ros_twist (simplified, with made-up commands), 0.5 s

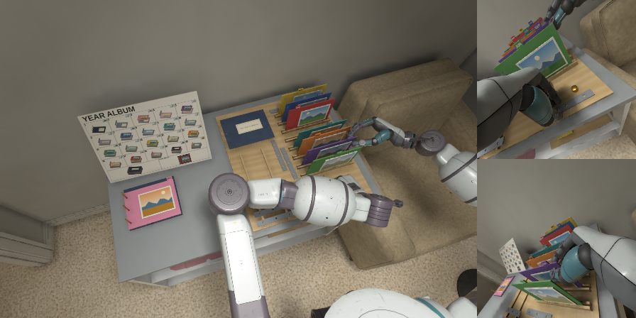R 756 -306 144, -7 95 -31, 100 8 1, 12, tips 22 42 153, 30 75 155, 6 74 154. L 584 -224 29, 1 0 -100, -100 -9 -1, 13, tips 21 -42 153, 30 -75 154, 6 -75 154. Base. Camera 320 239 1080, 43 -9 -90, -22 -98 0

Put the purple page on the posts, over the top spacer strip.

right_twist: {linear: {x: 0.000, y: 0.000, z: 0.000}, angular: {x: 0.00, y: 0.00, z: 0.00}}
right_gripper: {position: 0.000}
right_thumb: {thumb_x: 0.000, thumb_y: 0.015, thumb_z: 0.000}
right_index: {index_x: 0.000, index_y: -0.017, index_z: 0.000}
right_middle: {middle_x: 0.000, middle_y: -0.015, middle_z: 0.000}
left_twist: {linear: {x: 0.000, y: 0.000, z: -0.002}, angular: {x: 0.00, y: 0.00, z: 0.00}}
left_gripper: {position: 0.001}
left_thumb: {thumb_x: 0.001, thumb_y: -0.012, thumb_z: 0.000}
left_index: {index_x: 0.000, index_y: 0.015, index_z: 0.000}
left_middle: {middle_x: 0.000, middle_y: 0.014, middle_z: 0.000}
cmd_vel: {linear: {x: 0.000, y: 0.000}, angular: {z: 0.000}}
